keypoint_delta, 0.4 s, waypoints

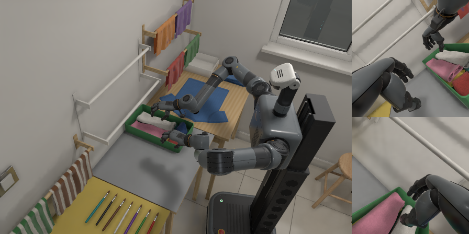R -29 1192 1265, -39 92 6, -90 -39 16, 47, tips 16 15 124, 26 78 125, 6 79 125, -15 79 121. L 51 1172 1044, -35 91 21, 78 41 -47, 51, tips 17 -13 124, 27 -81 125, 6 -81 124, -16 -81 121. Base. Camera 1346, 5 68 73, 100 -7 0

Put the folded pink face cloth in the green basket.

R542465485536507494509512501t501491500i501508500m500508500r499508500 L483481446526507485502507503t500510500i501491500m500491500r499491500 B500500500
